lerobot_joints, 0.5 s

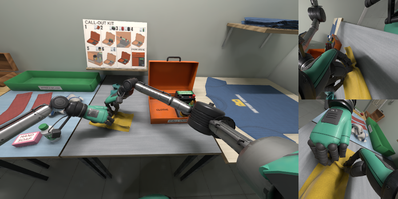R joints 70 18 -64 72 76 -60 -20, 582 50 829, -8 7 -99, 44 90 2, 1, tips 15 37 125, 24 50 126, 6 57 124, -10 40 59, -21 40 53. L joints 62 47 -63 95 104 -59 -92, 519 78 830, 35 -25 -90, 43 90 -8, 0, tips 15 -41 125, 24 -56 125, 8 -54 127, -10 -40 59, -21 -39 53. Torso joints 220. Base. Head -16 33. Camera 166 -24 1277, 71 -23 -66, -27 -96 5
{"right_j1.pos": 69.8, "right_j2.pos": 17.6, "right_j3.pos": -64.3, "right_j4.pos": 71.9, "right_j5.pos": 76.2, "right_j6.pos": -60.0, "right_j7.pos": -19.6, "right_grip.pos": 1, "right_thumb_x.pos": 14.7, "right_thumb_y.pos": 37.3, "right_thumb_z.pos": 125.4, "right_index_x.pos": 24.1, "right_index_y.pos": 50.1, "right_index_z.pos": 125.5, "right_middle_x.pos": 5.7, "right_middle_y.pos": 56.9, "right_middle_z.pos": 123.8, "right_ring_x.pos": -9.6, "right_ring_y.pos": 40.0, "right_ring_z.pos": 58.7, "right_little_x.pos": -21.4, "right_little_y.pos": 40.2, "right_little_z.pos": 53.4, "left_j1.pos": 62.3, "left_j2.pos": 46.8, "left_j3.pos": -63.2, "left_j4.pos": 95.1, "left_j5.pos": 103.9, "left_j6.pos": -59.4, "left_j7.pos": -91.8, "left_grip.pos": 0, "left_thumb_x.pos": 15.4, "left_thumb_y.pos": -40.6, "left_thumb_z.pos": 125.2, "left_index_x.pos": 23.7, "left_index_y.pos": -55.6, "left_index_z.pos": 124.8, "left_middle_x.pos": 8.0, "left_middle_y.pos": -53.6, "left_middle_z.pos": 126.8, "left_ring_x.pos": -9.8, "left_ring_y.pos": -40.2, "left_ring_z.pos": 58.9, "left_little_x.pos": -21.0, "left_little_y.pos": -39.3, "left_little_z.pos": 53.3, "t1.pos": 220.3, "forward.pos": 0.0, "left.pos": 0.0, "turn_left.pos": 0.0, "pan.pos": -16.0, "tilt.pos": 32.7}

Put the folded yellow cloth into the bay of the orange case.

{"right_j1.pos": 76.6, "right_j2.pos": 20.1, "right_j3.pos": -60.1, "right_j4.pos": 75.4, "right_j5.pos": 81.1, "right_j6.pos": -69.3, "right_j7.pos": -18.2, "right_grip.pos": 0, "right_thumb_x.pos": 16.7, "right_thumb_y.pos": 60.3, "right_thumb_z.pos": 117.4, "right_index_x.pos": 21.1, "right_index_y.pos": 41.1, "right_index_z.pos": 121.6, "right_middle_x.pos": 5.7, "right_middle_y.pos": 50.7, "right_middle_z.pos": 121.5, "right_ring_x.pos": -10.6, "right_ring_y.pos": 41.7, "right_ring_z.pos": 56.6, "right_little_x.pos": -21.6, "right_little_y.pos": 41.9, "right_little_z.pos": 51.2, "left_j1.pos": 72.6, "left_j2.pos": 45.3, "left_j3.pos": -62.9, "left_j4.pos": 99.2, "left_j5.pos": 103.8, "left_j6.pos": -64.0, "left_j7.pos": -78.5, "left_grip.pos": 0, "left_thumb_x.pos": 16.7, "left_thumb_y.pos": -60.5, "left_thumb_z.pos": 117.5, "left_index_x.pos": 22.4, "left_index_y.pos": -49.6, "left_index_z.pos": 122.6, "left_middle_x.pos": 5.7, "left_middle_y.pos": -41.6, "left_middle_z.pos": 120.8, "left_ring_x.pos": -9.8, "left_ring_y.pos": -41.2, "left_ring_z.pos": 56.7, "left_little_x.pos": -20.7, "left_little_y.pos": -40.3, "left_little_z.pos": 52.1, "t1.pos": 220.9, "forward.pos": -0.1, "left.pos": 0.1, "turn_left.pos": 0.0, "pan.pos": -16.0, "tilt.pos": 32.6}
